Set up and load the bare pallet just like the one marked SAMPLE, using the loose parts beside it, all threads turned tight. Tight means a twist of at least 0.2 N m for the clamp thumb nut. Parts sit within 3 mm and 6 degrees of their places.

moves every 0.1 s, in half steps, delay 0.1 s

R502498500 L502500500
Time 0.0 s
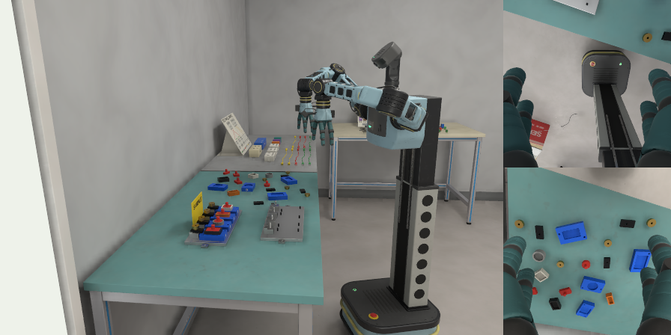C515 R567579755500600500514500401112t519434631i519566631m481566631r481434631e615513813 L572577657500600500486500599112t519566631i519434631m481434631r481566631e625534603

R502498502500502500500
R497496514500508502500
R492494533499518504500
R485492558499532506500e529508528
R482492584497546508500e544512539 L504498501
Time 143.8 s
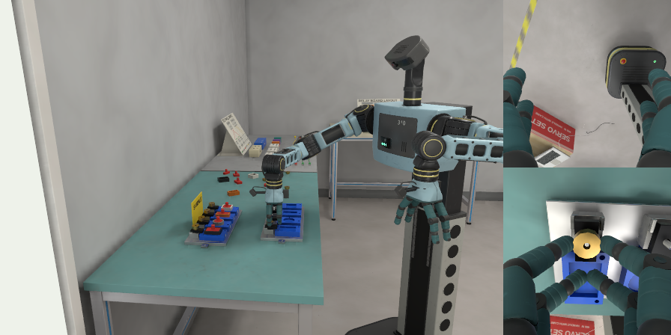C515 R517640591500600500514500599021t519481631i519519631m481507627r481492627e557584657 L609606490500600500462500593112t519566631i519434631m481434631r481566631e685556491

hold
R504498503
hold
hold
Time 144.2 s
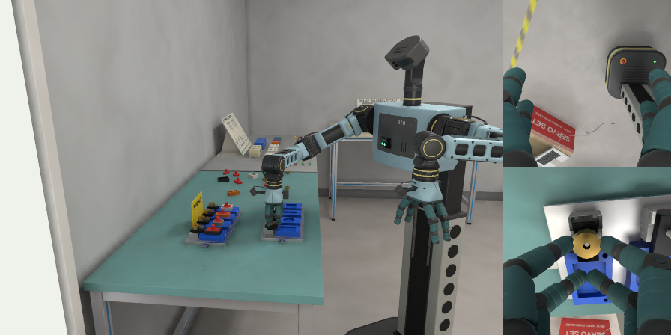C515 R517640591500600500521500598021t519481631i519519631m481507627r481492627e557585657 L609606490500600500462500593112t519566631i519434631m481434631r481566631e685556491

Rt500505499i500493498r500501500
Rt499500500i500499500m500499500r500500499
Rt500498500i500502500m500502500r500498500
Rt500496500i500504500m500505501r500496501
Rt500496500i500504500r500495501
hold
Rt500500499i500501500m500509502r500492502
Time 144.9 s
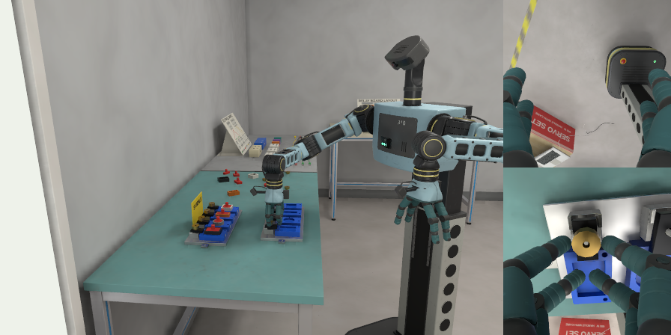C515 R518640591500600500521500598029t519477631i519522631m481510628r481489628e557585657 L609605490500600500462500593112t519566631i519434631m481434631r481566631e685556491

Rt500501500m500510503r500491503
R501498506500474500500m500510502r500491503e495490503
R501498514500428500500
R498498522500386500500m500504501r500496501
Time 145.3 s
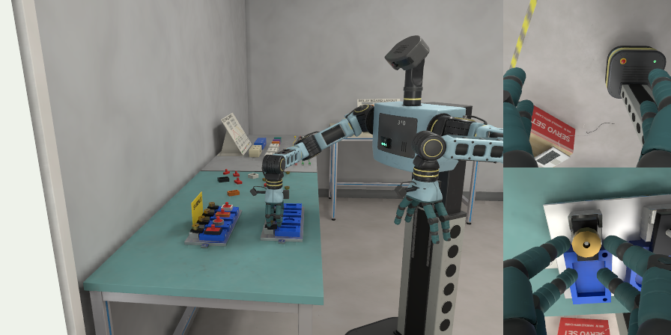C515 R518640591500600500518500598030t519477631i519523631m481519630r481481630e557584657 L609606490500600500462500593112t519566631i519434631m481434631r481566631e685556491

R495500526498362500500
R491500525498350500500
R487500524498346500500e490480512
R484498519500346500500
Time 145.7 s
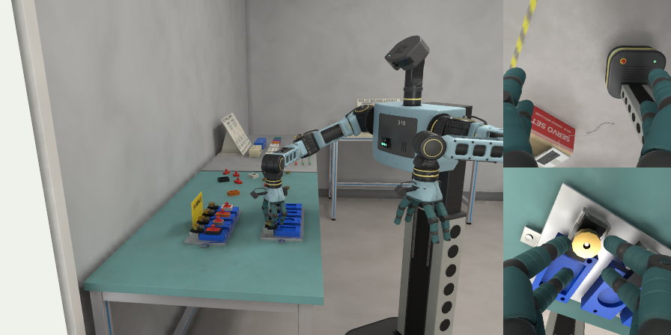C515 R517640595500600500443500582030t519477631i519523631m481523631r481477631e556582661 L609605490500600500462500593112t519566631i519434631m481434631r481566631e685556491

R481498515500346500500
R480498511500346500500
R479498506498346500500
R478498500498344500500
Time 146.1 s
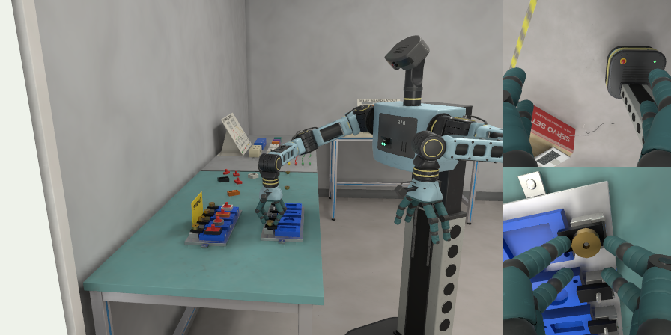C515 R514640596500600500402500522030t519477631i519523631m481523631r481477631e555579661 L609605490500600500462500593112t519566631i519434631m481434631r481566631e685556491

R478498496500344500500e496480475
R479500490500344500500e498480467
R483498485500346500500e501482464
R487498483500346500500e501486462
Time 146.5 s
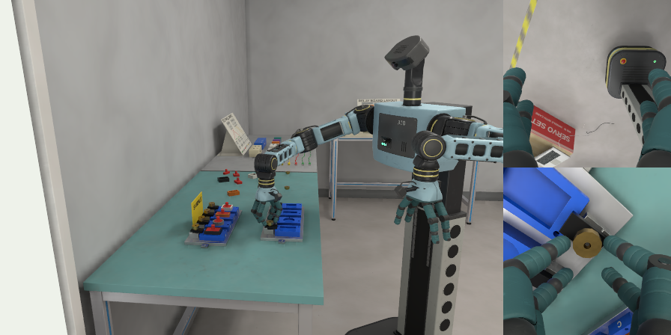C515 R510640595500600500420500440030t519477631i519523631m481523631r481477631e554577658 L609605490500600500462500593112t519566631i519434631m481434631r481566631e685556491

R491498480498344500500e503488464
R498498479498344500500e504490468
R502498478498344500500e505490470
R508498479498346502500
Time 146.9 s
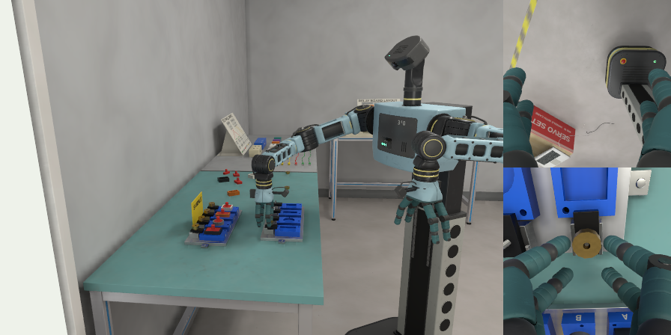C515 R508641592501600500493500400030t519477631i519523631m481523631r481477631e554575653 L609606490500600500462500593112t519566631i519434631m481434631r481566631e685556491

R513498482500346502500
R517500483500344502500
R521498488500344500500
R520498491500370500500t500505500i500494500m500495500r500505500
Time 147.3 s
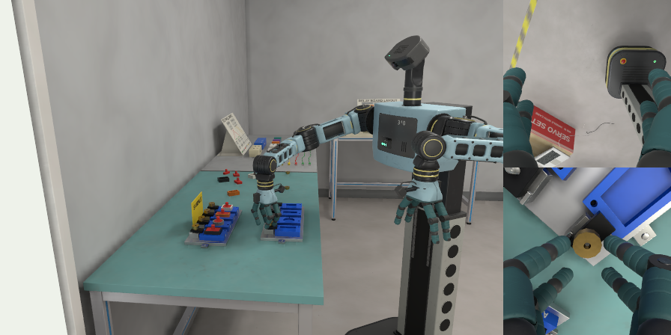C515 R510640588500600500578500438030t519477631i519523631m481523631r481477631e555574650 L609605490500600500462500593112t519566631i519434631m481434631r481566631e685556491

R513498496500416500500
Rt500505500m500495500r500505500
R504500503t500504498i500493497m500493498r500506498
Rt500512495i500480492m500482493r500517493
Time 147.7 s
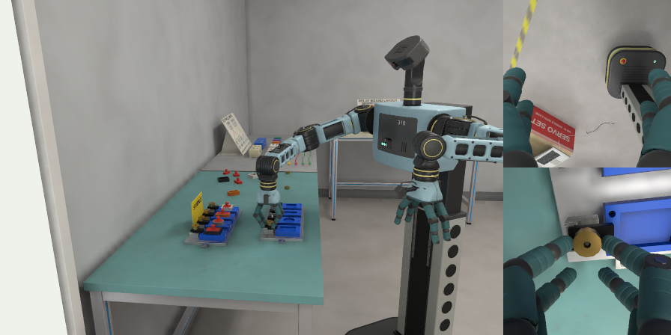C515 R512640587500600500598500480024t519480632i519520632m481518631r481482631e555574650 L609605490500600500462500593112t519566631i519434631m481434631r481566631e685556491

Rt500517492i500472486m500476488r500524488
R497498506500524500500t500515494i500475489m500482491r500518491
R492498509500568500500t500516494i500475489m500490495r500511495e501494494
R486498512500608500500t500514495i500477490m500492496r500509496
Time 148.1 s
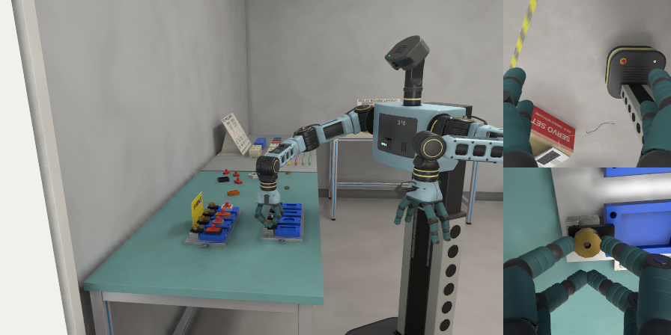C515 R512641587500600500597500474020t519482630i519519631m481505626r481494626e555574650 L609605490500600500462500593112t519566631i519434631m481434631r481566631e685556491

R485498516500632500500i500478491m500493497r500508497
R486498520500642500500t500513495r500507497
R490498523500646500500t500513496i500479492m500494497r500506497
R493498525500648500500t500512497i500480493m500494498r500505498e497504514
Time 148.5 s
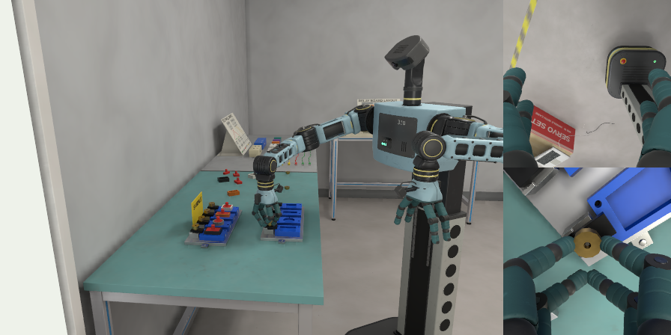C515 R509641589501600500565500424020t519482630i519519631m481506627r481494627e555574650 L609605490500600500462500593112t519566631i519434631m481434631r481566631e685556491

R497498526500648500500i500481493m500495498e496502520
R503498527502646500500t500511496i500482493m500496498r500504498
R507498526502646500500t500509497i500484494m500498499r500502499
R512498523500646500500t500507498i500487496m500501501r500499501
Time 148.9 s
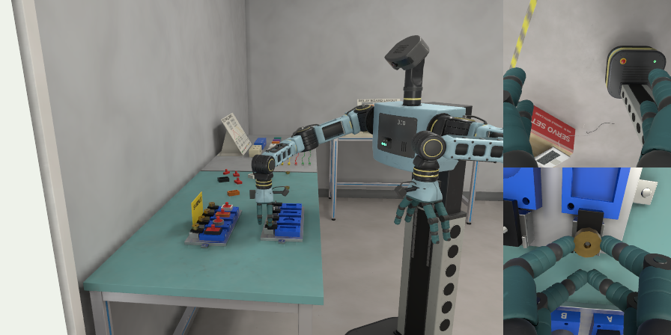C515 R508640593500600500479500402020t519482631i519519631m481506627r481494627e554575654 L609605490500600500462500593112t519566631i519434631m481434631r481566631e685556491

R516500521500648500500t500506498i500489496m500503501r500497501
R519500518500648500500i500490497m500503501r500497501e501512527
R522500514500648500500t500505498i500491497m500503501r500497501e500510522
R521498510500622500500
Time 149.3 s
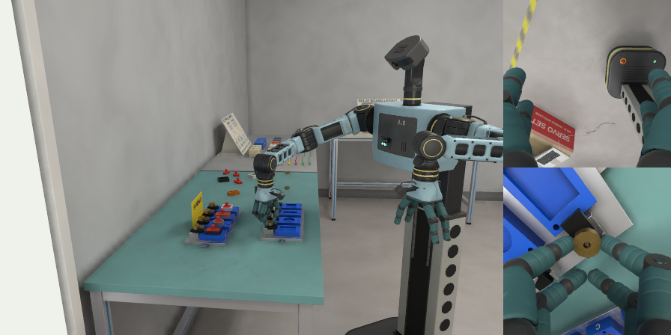C515 R511640596500600500414500448021t518481631i519519631m481509628r481491628e554577659 L609605490500600500462500593112t519566631i519434631m481434631r481566631e685556491

R513498506500580500500t500507498i500488496m500499500r500501500
Rt500509497i500485495m500495498r500505498
Rt500511497i500483494m500494497r500506497
hold
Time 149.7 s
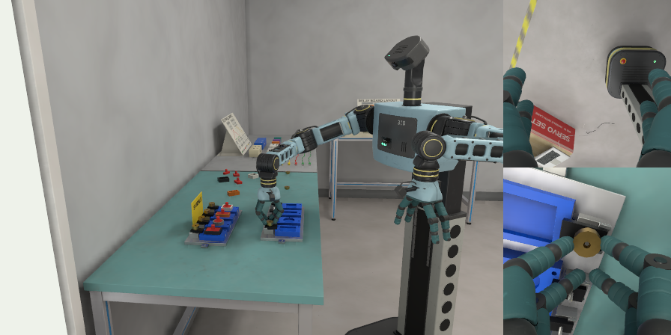C515 R512640597500600500401500490021t518481631i519519631m481508628r481492628e554578661 L609605490500600500462500593112t519566631i519434631m481434631r481566631e685556491

Rt500510497i500485494m500498499r500502499
Rt501509497i500486495m500499500r500501500
Rt501514495i500478491m500492497r500507497
Rt501521491i500468484m500482490r500517490
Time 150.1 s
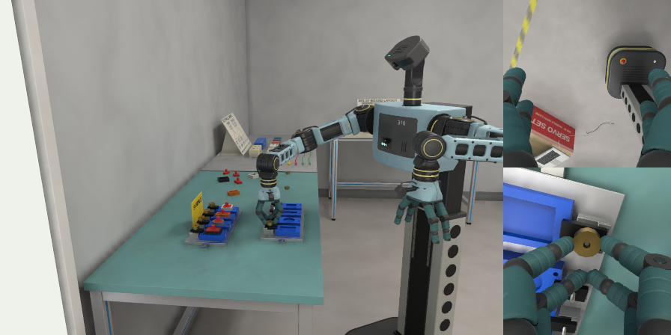C515 R513640597500600500400500491021t519482631i519519631m481506627r481493627e554578661 L609605490500600500462500593112t519566631i519434631m481434631r481566631e685556491

R506500503500520500500t500522490i500467482m500481489r500519489
R512500502500558500500t500523490
R516498501500590500500t500522491i500468483m500483490
R519498497500612500500r500517490
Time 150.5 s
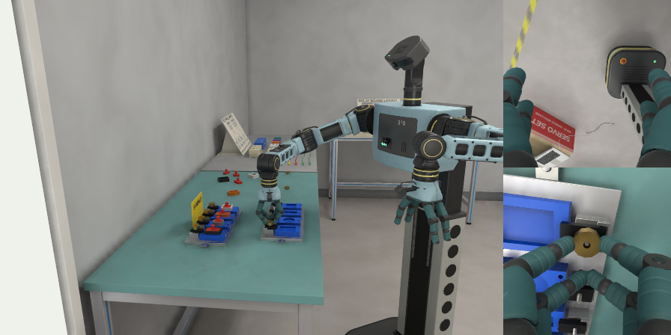C515 R513640596500600500400500507019t519482631i519518631m481505627r481495627e554579661 L609605490500600500462500593112t519566631i519434631m481434631r481566631e685556491

R519498495500620500500
R518498491500622500500t500521491i499469484m500484491r500516491e505510495
R514500492500602500500e503506492
R507498493500568500500t501520491m500485491
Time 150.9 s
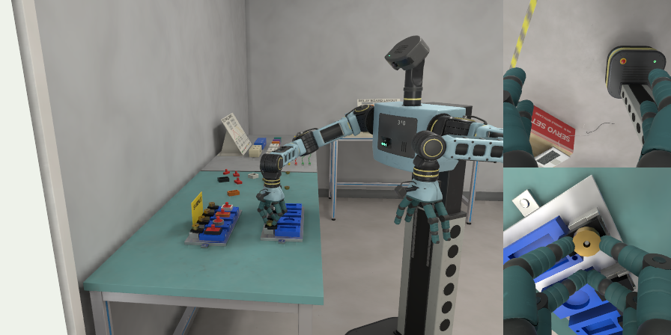C515 R517640596500600500429500571019t518482631i519517631m481505627r481494627e555581661 L609605490500600500463500593112t519566631i519434631m481434631r481566631e685556491

Rt501520492i499471486r500515492
Ri499471486m500486492
Ri499471486
hold
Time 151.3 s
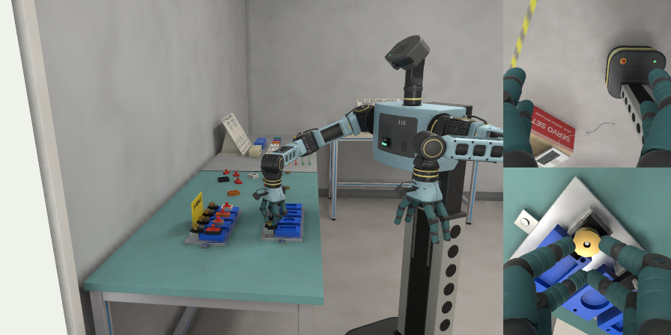C515 R517640595501600500441500580019t518483631i519517631m481505627r481494627e556581661 L609606490500600500462500593112t519566631i519434631m481434631r481566631e685556491

Rt501519492i499472486r500514492
R502500498500526500500
R506500491500574500500t501518493i499472487m500487493r500513493
R506500489500590500500i499472487
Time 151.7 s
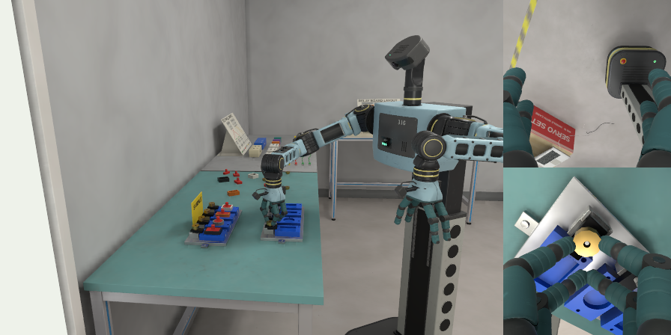C515 R517640594501600500446500584019t518483631i519517631m481505627r481494627e556582661 L609605490500600500462500593112t519566631i519434631m481434631r481566631e685556491

R505500493500570500500i499472487
Ri499472487
Ri498472487
Ri498473487
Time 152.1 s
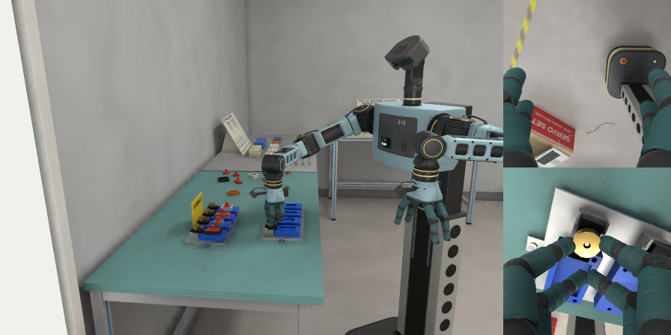C515 R518640593501600500479500598019t518483631i519518631m481505627r481494627e556583659 L609606490500600500462500593112t519566631i519434631m481434631r481566631e685556491

Rt501517493i498473487m500488493
Ri498473487
Rt501509497i499486495m500494497r500506497
Rt500501500i500501500m500499500r500499500
Rt500498500i500502500m500502500r500498500
Rt500496500i500504500m500504500r500496500
Rt500493500i500506500m500512502r500489502
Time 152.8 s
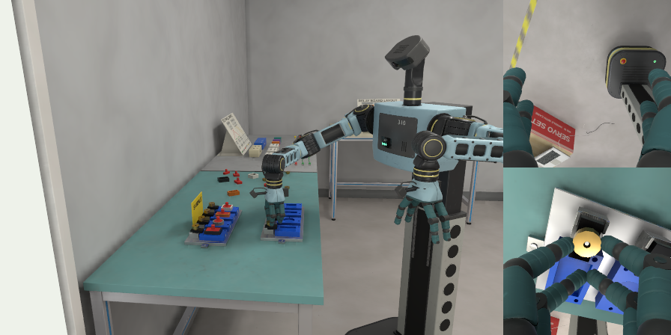C515 R518640593501600500480500598023t518481631i519520631m481506627r481492627e556583659 L609605490500600500462500593112t519566631i519434631m481434631r481566631e685556491

Rt501492500i500506500m500514503r500487503
Rt501497500i500503500m500513503r500488503
Rm500509502r500492502
Rr500495501
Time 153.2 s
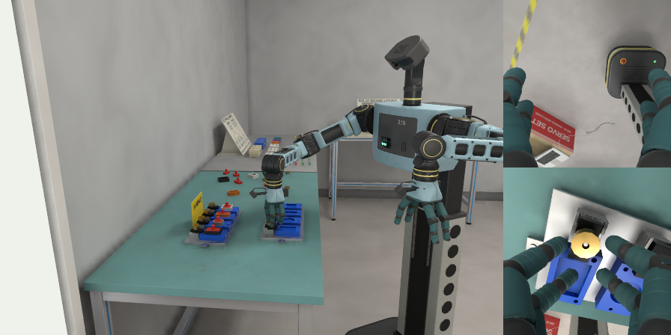C515 R518641593501600500481500598036t518473631i519525631m481519630r481481630e556583659 L609605490500600500463500593112t519566631i519434631m481434631r481566631e685556491

Rt500501500r500497501
R502498502m500502500
Rr500498500
Rr500499500
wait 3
R501486504t500499500i500501499m500502500r500498500
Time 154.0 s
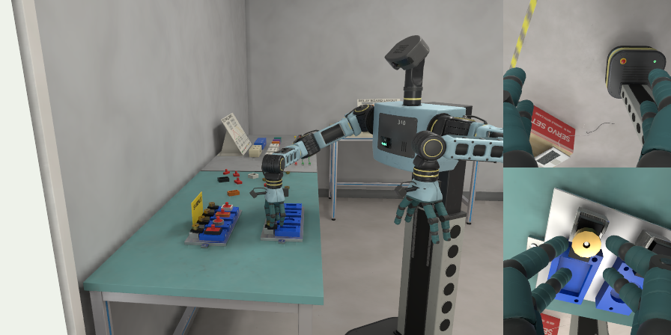C515 R518640593501600500481500598034t519475631i519525631m481525631r481476631e556583659 L609605490500600500462500593112t519566631i519434631m481434631r481566631e685556491

R502472509
R505454527500494500500i500501500
R509446550500488500500
R515454584500480500500e494484586
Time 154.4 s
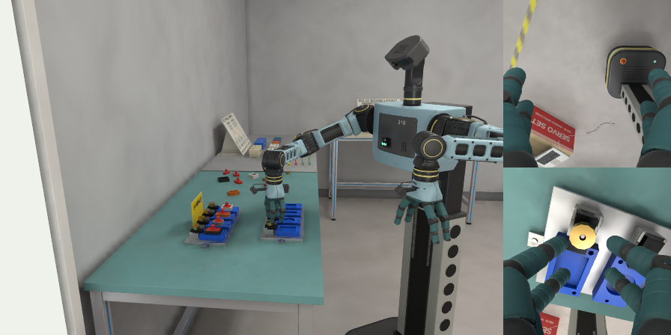C515 R518635596500600500478500598036t519474631i519526631m481526631r481474631e556582663 L609606490500600500462500593112t519566631i519434631m481434631r481566631e685556491

R520470613500472500500
R525484639500464500500
R529494654500460498500
R529498660500460498500
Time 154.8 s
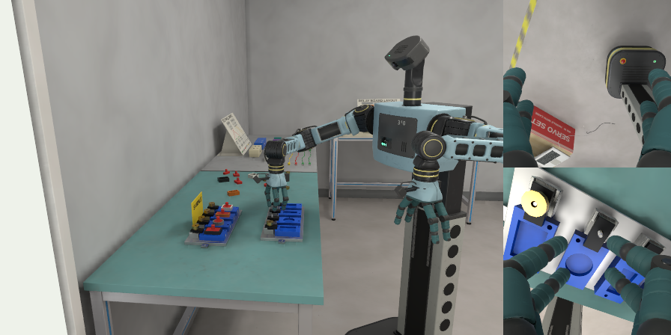C515 R521631615499600499462500592036t519474631i519526631m481526631r481474631e557580683 L609605490500600500462500593112t519566631i519434631m481434631r481566631e685556491

R529500662502458498500
R531500664502458498500
R531500664502458498500
R531500664502458498500
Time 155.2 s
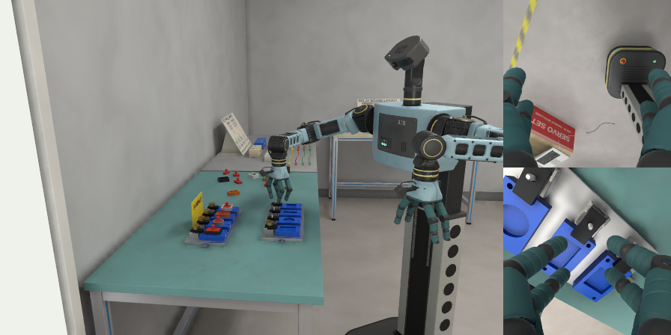C515 R525631641499600500442500581036t519474631i519526631m481526631r481474631e567575706 L609605490500600500462500593112t519566631i519434631m481434631r481566631e685556491

R531500664500458498500
R531502662500458498500
R529502662500458498500
R529506662502458498500
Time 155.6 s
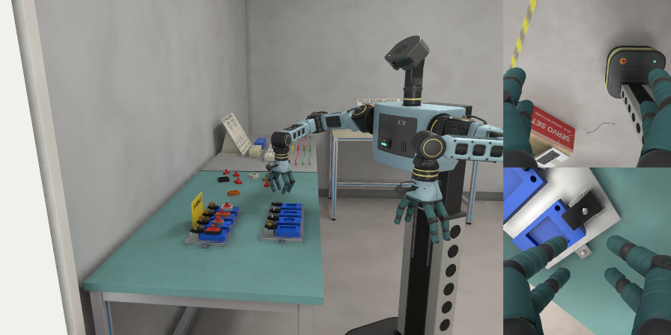C515 R529631667499600499425500566036t519474631i519526631m481526631r481474631e581564722 L609605490500600500462500593112t519566631i519434631m481434631r481566631e685556491

R529510662502458498500
R529514662502460500500
R529516662500460500500e573432526
R529518662500460500500e566444518
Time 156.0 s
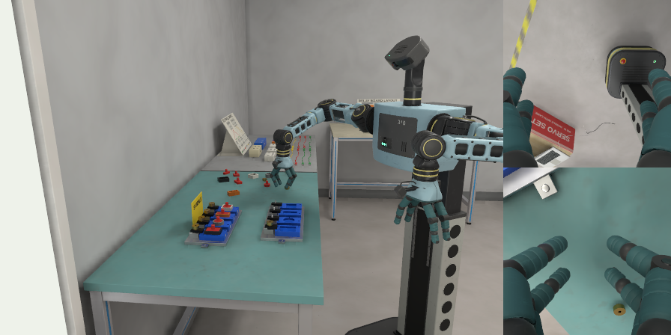C515 R533633689500600500413500549036t519474631i519526631m481526631r481474631e592554729 L609605490500600500462500593112t519566631i519434631m481434631r481566631e685556491

R529518662500458500500e559456513
R529518662502458500500
R530518658502458500500
R528518647502462500500
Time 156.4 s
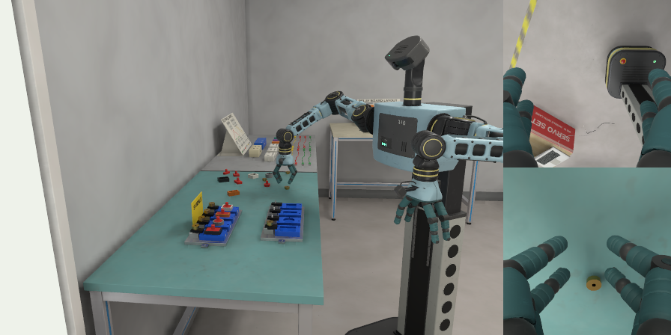C515 R538637718500600499403500525036t519474631i519526631m481526631r481474631e603544731 L609605490500600500462500593112t519566631i519434631m481434631r481566631e685556491

R525516629502466500500
R518512599502474500500
R514508570502482500500
R509504540
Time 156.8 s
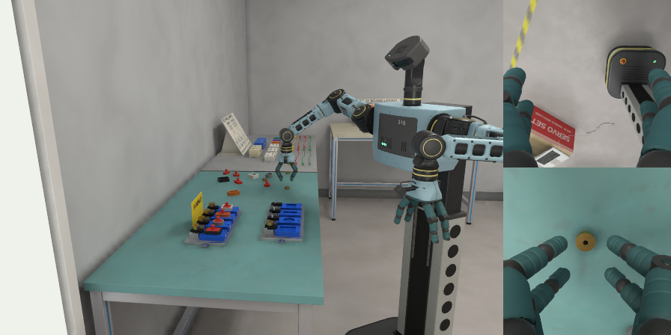C515 R540639736500600500400500509036t519474631i519526631m481526631r481474631e605544732 L608605490500600500462500593112t519566631i519434631m481434631r481566631e685556491

hold
hold
hold
hold
hold
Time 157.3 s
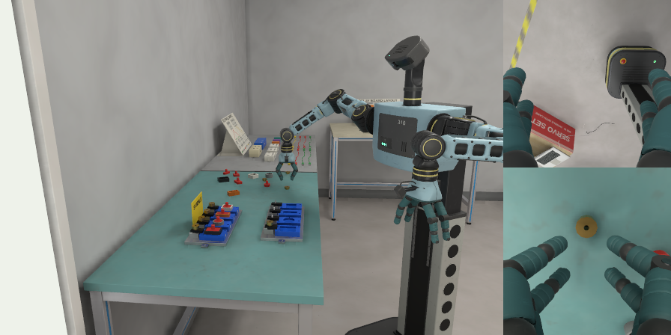C515 R541640738500600500400500508036t519474631i519526631m481526631r481474631e605544732 L608605490500600500462500593112t519566631i519434631m481434631r481566631e685556491

hold
R502498498
R503498496
hold
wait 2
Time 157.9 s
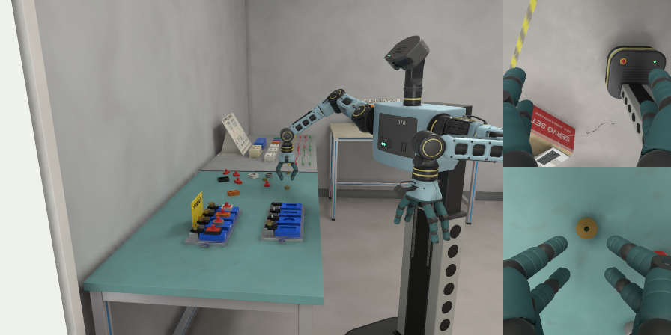C515 R541640738500600500400500508036t519474631i519526631m481526631r481474631e605544732 L608605490500600500462500593112t519566631i519434631m481434631r481566631e685556491

R502518500500498502500
R502538500
R502552498
R502554498
R502544500
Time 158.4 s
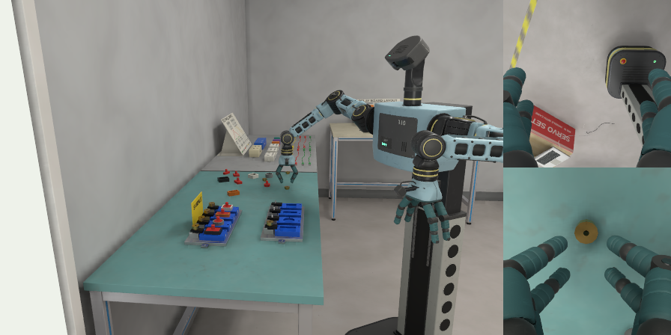C515 R541646738500600500400500507036t519474631i519526631m481526631r481474631e603546732 L609605490500600500462500593112t519566631i519434631m481434631r481566631e685556491

R502532500
hold
hold
R502502498500500500500
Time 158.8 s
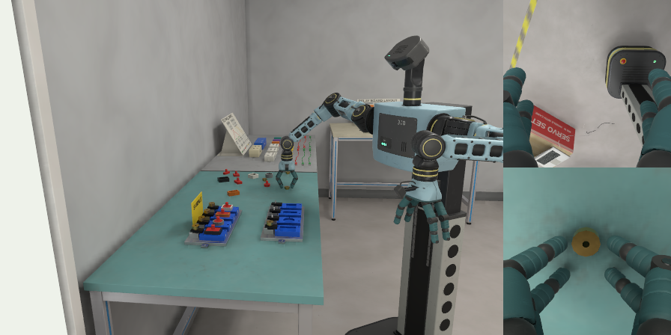C515 R541651738500600500400500507036t519474631i519526631m481526631r481474631e601548731 L608605490500600500462500593112t519566631i519434631m481434631r481566631e685556491

Rt500505500i500495500m500495500r500505500
R502500500m500490500
Rt500505500i500495500m500496500r500505500
Rt500505500i500495500m500496500r500505500
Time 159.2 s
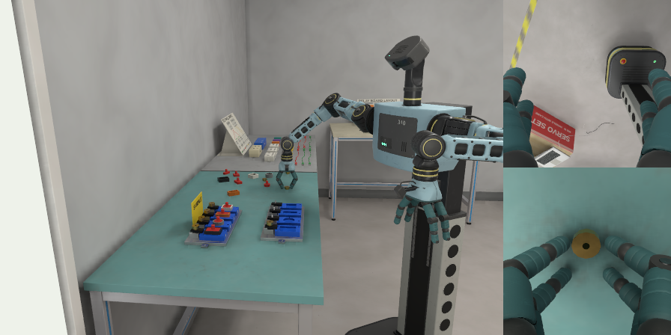C515 R541651738500600500400500507028t519478631i519523631m481521631r481477631e601548731 L608605490500600500462500593112t519566631i519434631m481434631r481566631e685556491

Rt500504500i500495500m500497500r500505500
Rt500503499i500495499m500495499r500504499
Rt500511496i500482493m500482494r500517494
Rt500519491i500470485m500472486r500527486
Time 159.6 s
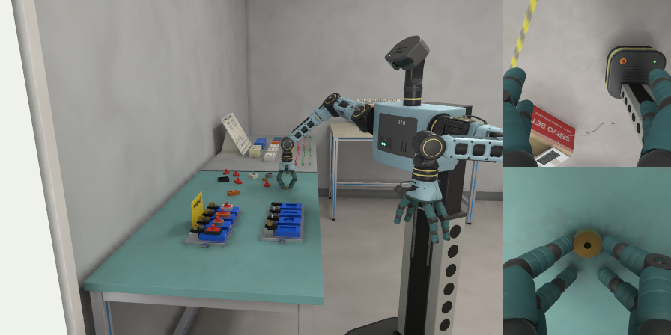C515 R541651738500600500400500507022t519481631i519520632m481518631r481482631e601548731 L609605490500600500462500593112t519566631i519434631m481434631r481566631e685556491

Rr500525487
Rt500518493i500473487m500486493r500514493
Rt500515495i500476490m500490496r500510496
Rt500513496i500477491m500492497r500508497
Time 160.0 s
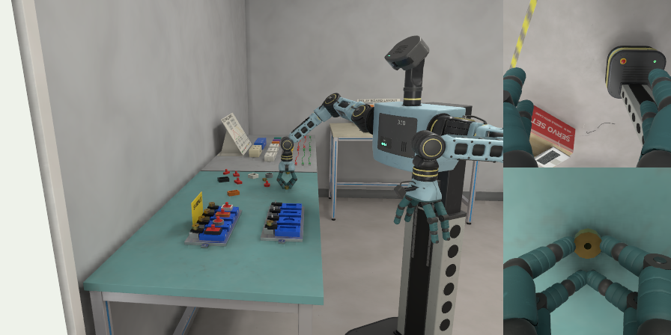C515 R541651738500600500400500507019t519483630i519518631m481505626r481494626e601548731 L608605490500600500462500593112t519566631i519434631m481434631r481566631e685556491

Rt500512496i500479492m500493497r500507497
Rt500510497i500482493m500496498r500504498
Rt500509497i500485494m500499499r500502499
R502496498t500506498i500488496m500502501r500498501
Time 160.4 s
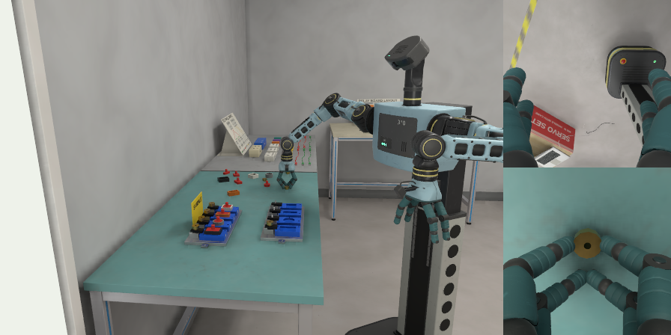C515 R541651738500600500400500507019t519483630i519518631m481506627r481493627e601548731 L608605490500600500462500593112t519566631i519434631m481434631r481566631e685556491

R502484498500498500500t500506499i500490497m500503501r500497501
R501466494500494500500t500505499i500491497r500497501
R498436479500480500500m500502501
R494410456500462500500i500492498m500502501r500498501
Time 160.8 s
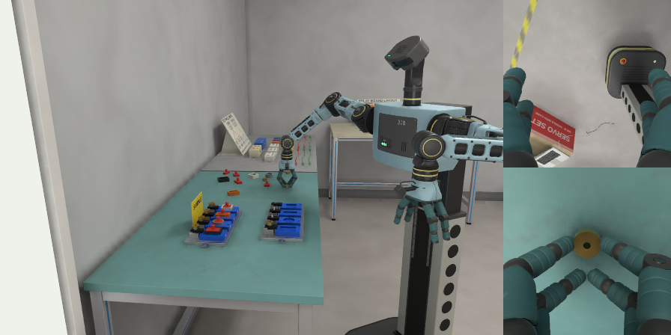C515 R541647737500600500400500503021t519482631i519518631m481508628r481490628e602546731 L608605490500600500462500593112t519566631i519434631m481434631r481566631e685556491

R491402427500436500500t500505499m500502501r500498501
R488410402500412500500i500493498m500502501r500498501
R483436383500394500500t500504499m500502501r500498501
R479464372500384500500t500503499i500494498m500503501r500497501
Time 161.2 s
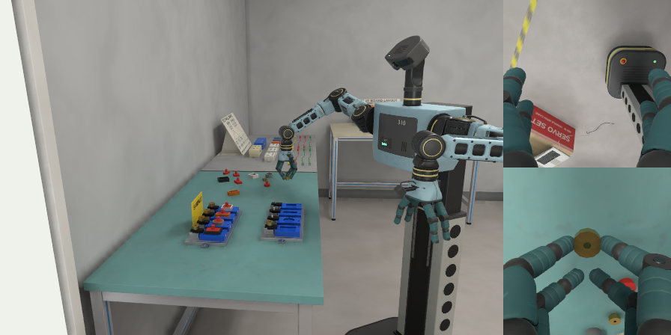C515 R539633723499600500407499462021t519482631i519519631m481510629r481489629e606542732 L609605490500600500462500593112t519566631i519434631m481434631r481566631e685556491

R478484366498378500500i500495498m500503501r500497501
R478492366498376500500t500502499i500496499m500504501r500496501
R478496364500376500500
R478498364500376500500t500504499i500494498m500499500r500501500
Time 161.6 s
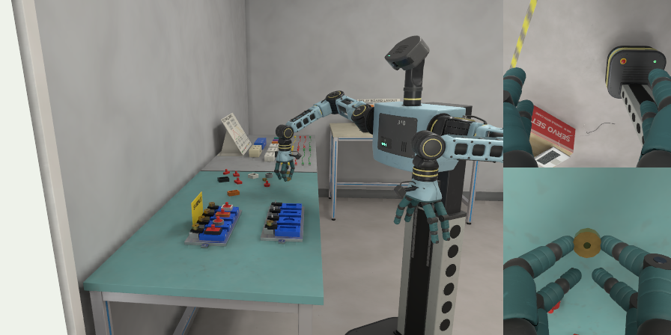C515 R535631702500600500452500412022t519481631i519519631m481514630r481485630e600547731 L608605490500600500463500593112t519566631i519434631m481434631r481566631e685556491

R478498364500376500500t500507498i500490497m500495498r500505498
R478498364498376502500t500509497i500486495m500491497r500509497
R478498364498376502500t500508497i500487495m500493497r500507497
R478498364500376502500t500507498i500488496m500497499r500503499
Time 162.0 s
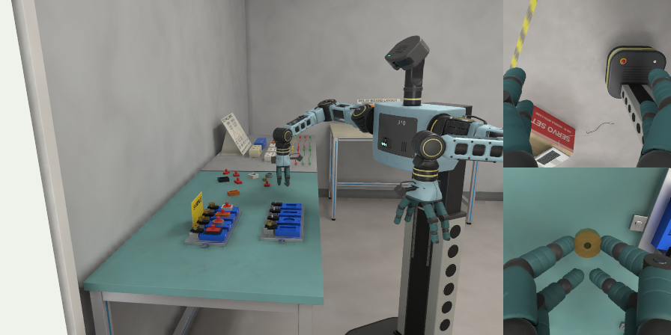C515 R531631680500600500519500402020t519482631i519519631m481507628r481492628e589557727 L608605490500600500462500593112t519566631i519434631m481434631r481566631e685556491

R478498364500376502500t500506499i500490497m500501501r500499501e415570442
R480498364500378502500t500505499i500491497m500503501r500497501
R478498364500376502500t500504499i500493498m500504502r500496502
R478498364500376502500i500494499m500504502r500496502
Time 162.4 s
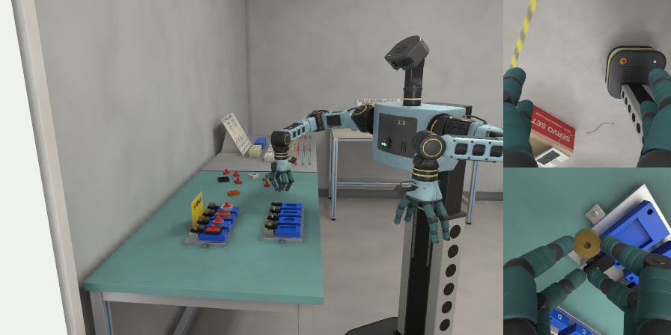C515 R528631658500600500577500436021t519482631i519519631m481509629r481490629e576568717 L608605490500600500462500593112t519566631i519434631m481434631r481566631e685556491

R479498362500376502500t500503499i500495499m500504501r500496501
R481498362500376502500i500495499m500504501r500496501
R480498364500376502500i500495499
R480498366500378502500t500502500i500496499e439518387
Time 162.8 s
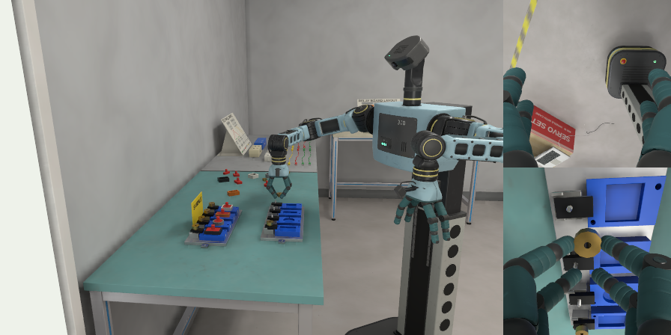C515 R524631638500600500600500492021t519482631i519519632m481513630r481486630e566574706 L608605490500600500462500593112t519566631i519434631m481434631r481566631e685556491

R479498370500380502500t500502499i500495498e446508386
R480498376500386502500t500503499i500494498m500499500r500501500
R485506395500404502500m500499500r500501500
R489516419500424502500t500505499i500493498m500498499r500502499
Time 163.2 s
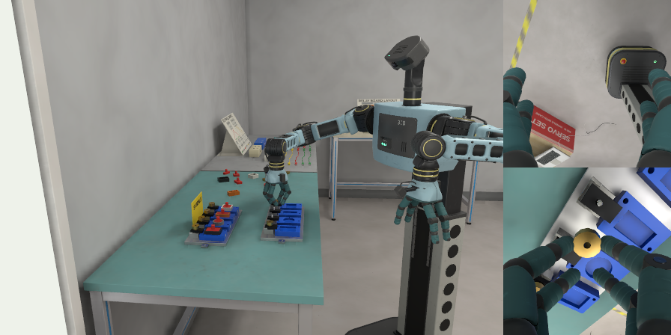C515 R521631617500600500584500554021t519481631i519519631m481514630r481485630e557577688 L609605490500600500462500593112t519566631i519434631m481434631r481566631e685556491

R493524450498452502500i500492498m500497499r500503499
R496528475498474502500m500498499r500502499
R499522492i500493498m500499500r500501500
Rt500504499i500494498m500501500r500499500
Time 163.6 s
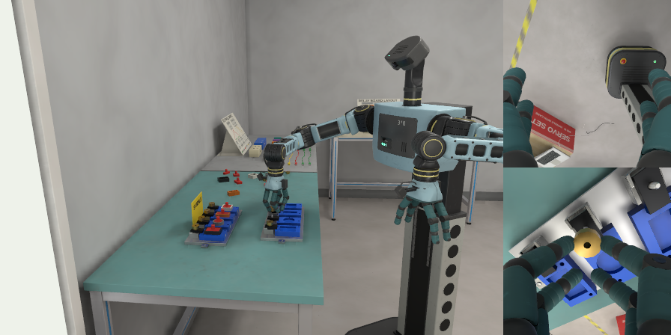C515 R520634609500600500566500575021t519482631i519519632m481511629r481487629e555578677 L609605490500600500462500593112t519566631i519434631m481434631r481566631e685556491

Rt500503499i500495499m500502501r500498501
Ri500496499m500503501r500497501
Rt500502499
hold
